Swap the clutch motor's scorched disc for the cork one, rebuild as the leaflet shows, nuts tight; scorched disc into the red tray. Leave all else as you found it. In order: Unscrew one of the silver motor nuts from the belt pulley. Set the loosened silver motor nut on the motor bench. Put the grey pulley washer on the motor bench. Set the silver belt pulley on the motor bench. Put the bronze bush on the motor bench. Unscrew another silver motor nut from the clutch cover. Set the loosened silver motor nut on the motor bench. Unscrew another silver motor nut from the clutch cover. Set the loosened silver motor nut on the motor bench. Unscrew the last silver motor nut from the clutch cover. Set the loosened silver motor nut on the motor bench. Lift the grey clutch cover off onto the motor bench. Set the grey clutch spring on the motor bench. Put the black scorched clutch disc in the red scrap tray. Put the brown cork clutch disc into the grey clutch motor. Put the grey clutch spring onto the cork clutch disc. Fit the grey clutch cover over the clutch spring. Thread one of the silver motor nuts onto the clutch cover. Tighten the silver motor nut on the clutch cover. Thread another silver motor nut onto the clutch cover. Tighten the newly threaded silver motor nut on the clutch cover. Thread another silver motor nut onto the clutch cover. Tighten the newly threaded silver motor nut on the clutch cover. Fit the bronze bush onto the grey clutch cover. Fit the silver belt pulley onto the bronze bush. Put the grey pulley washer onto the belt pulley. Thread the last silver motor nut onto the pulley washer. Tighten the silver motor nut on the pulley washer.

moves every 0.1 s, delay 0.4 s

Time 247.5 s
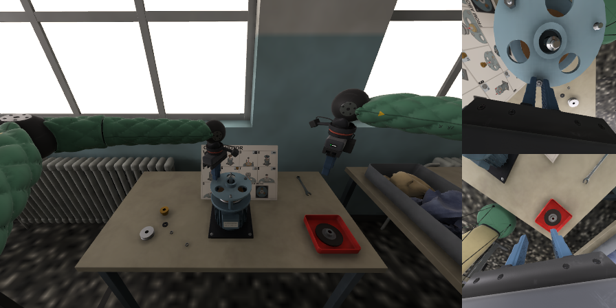C531 R579588370500600500565500576047e676533288 L482621402500600500440500420012e369547348 E500530

L500499500500555500500
L500499500500554500500e504507503
L500499500501554499500e505504503
L500499500501555499500
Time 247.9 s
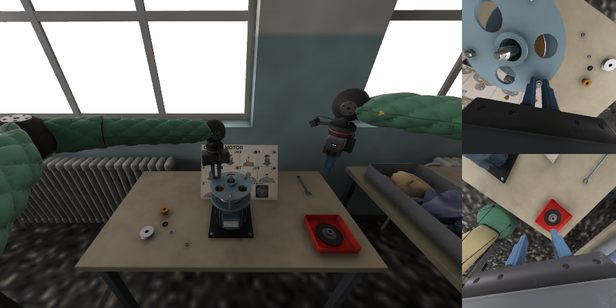C531 R579588370500600500565500576047e676533288 L482621402500600500401500489012e369547348 E500530

L500499500501555500500
L500499500500554500500e504507503
L501499500500555499500e505503503
L501499500500555499500
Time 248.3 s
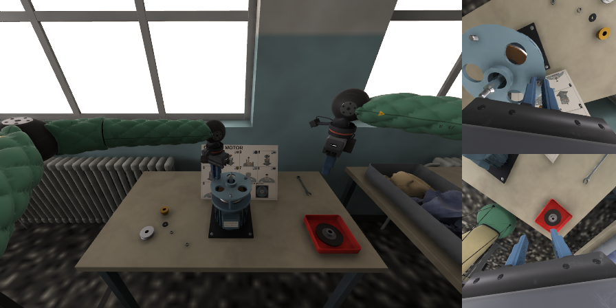C531 R579588370500600500565500576047e676533288 L482621402500600500425500566012e369548348 E500530

L500499499501555500500
L500499499501555500500e505504503
L500499499500555499500
L500499499500555499500e504507503
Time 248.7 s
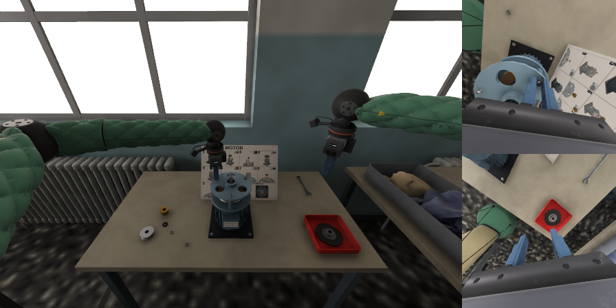C531 R579588370500600500565500576047e676534288 L482621402500600499488501599012e369549348 E500530

L500499499500556500500
L500499499500555500500e505503503
L500499499500554500500
L500499499500554500500e505505503
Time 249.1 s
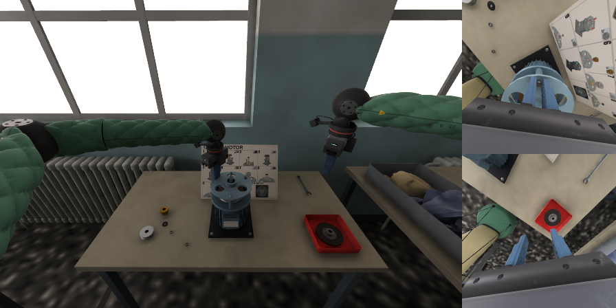C531 R579587370500600500565500576047e676533288 L482620402500600500573501569012e368550347 E500530

L500499499500552499500
L500499499500534499500
hold
hold
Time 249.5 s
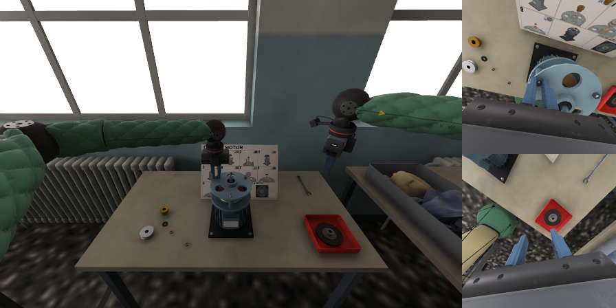C531 R579588370500600500565500576047e676533288 L482620402499600500600501492012e369551348 E500530

hold
L499499499500500500510
L499499499500500500508
hold
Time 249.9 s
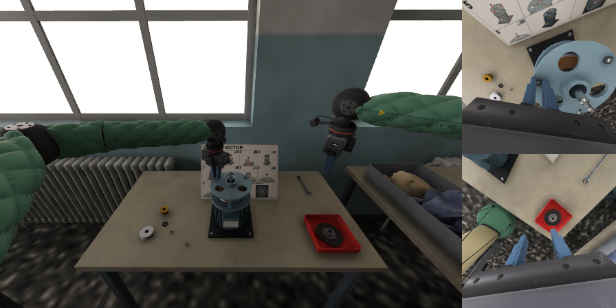C531 R579587370500600500565500576047e676533288 L482621402500600500583500444012e368552348 E500530

hold
L499499499501489500500
L499498498501468500500e505500503
L499498498500452499500
L499498499500446499500e505502503
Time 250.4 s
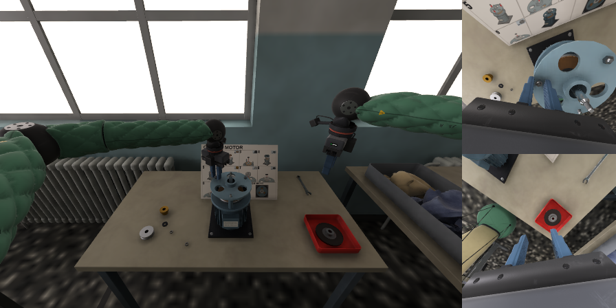C531 R579588370500600500565500576047e676533288 L482621402500600499583500444020e368552348 E500530

L499500499500446500500
L500498499500445500500e507500504
L499499499500447500500
L499498499500446500500e505501503
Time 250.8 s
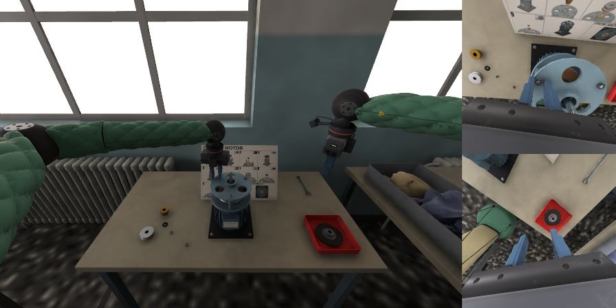C531 R579588370500600500565500576047e676533288 L482621402500600500600500494020e368552347 E500530

L499499499500445500500
L499498499500446500500e506498503
L499498499500445500500
L499498499500446500500
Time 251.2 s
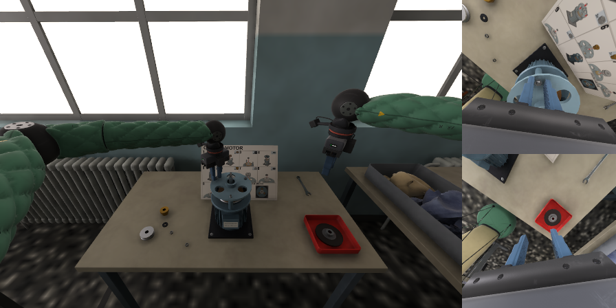C531 R579588370500600500565500576047e676533288 L482622402500600500572500569020e368551347 E500530

L499499499500447499500e505501503
L499499499500446499500
L499498499500445500500
L499499498500446500500e505501503
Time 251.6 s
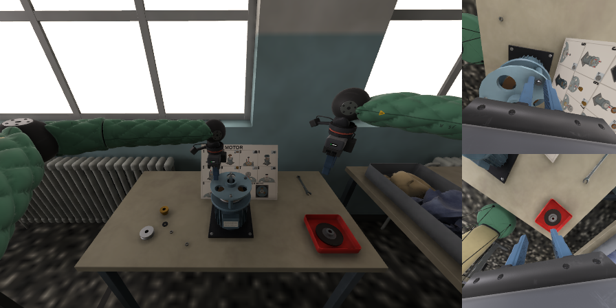C531 R579588370500600500565500576047e676533288 L482621402500600500507500600020e369549347 E500530

L499499499500445500500
L499499499500445500500e505501503
L499499499500447500500
L499498499500447500500e505500503
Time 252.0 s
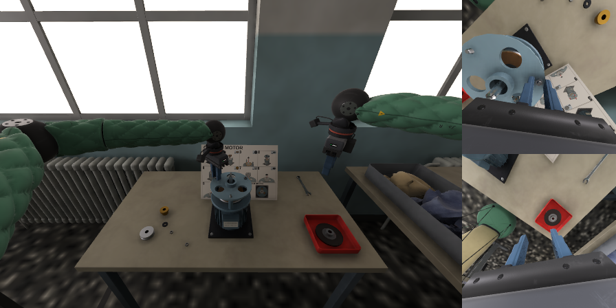C531 R579588370500600500565500576047e676533288 L482621402500600500424500565020e368549347 E500530

L499498499500446500500
L499498499501445500500e506498503
L499499498501446500500
L499498499500445499500e505501503
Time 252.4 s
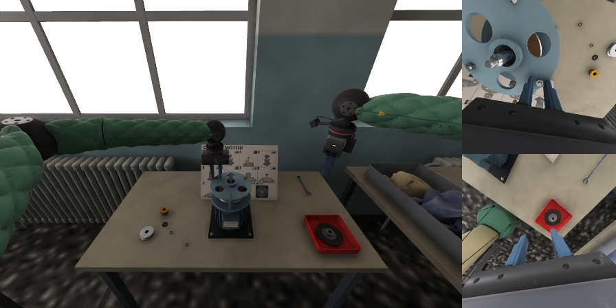C531 R579588370500600500565500576047e676533288 L482621402500600500401500489020e369548347 E500530

L499498499500445499500
L498499499500453500480e505501503
L499499498500473500500
hold
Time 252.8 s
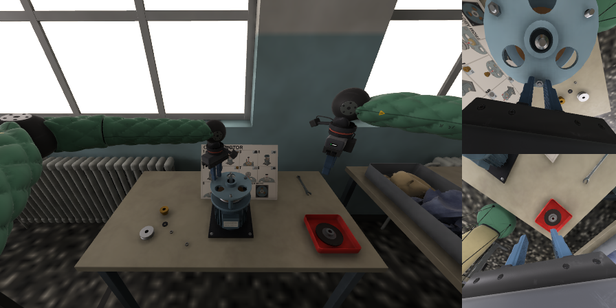C531 R579588370500600500565500576047e676533288 L482621402499600500442500419020e369546347 E500530

hold
L500498499500507500500
L500498499500528500500e504505503
L500498499500547499500
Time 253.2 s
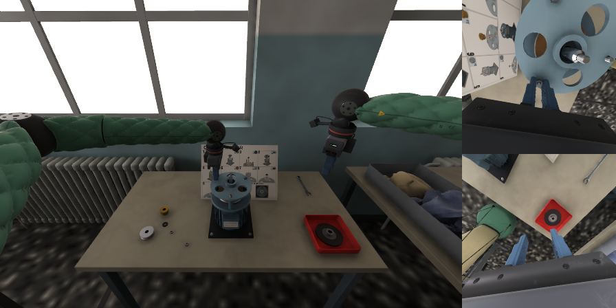C531 R579588370500600500565500576047e676533288 L482621402499600500493500400012e369545347 E500530

L500498499500555499500e504507503
L500498499500556499500
L500498499500554500500e504506503
L500498499500554500500
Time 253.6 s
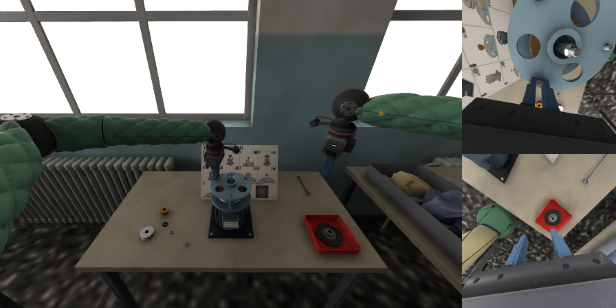C531 R579588370500600500565500576047e676533288 L482621402499600500476500403012e369546347 E500530

L500498500500555500500e505504503
L500498500500556500500
L500498500500556500500e504506503
L500498500500556499500
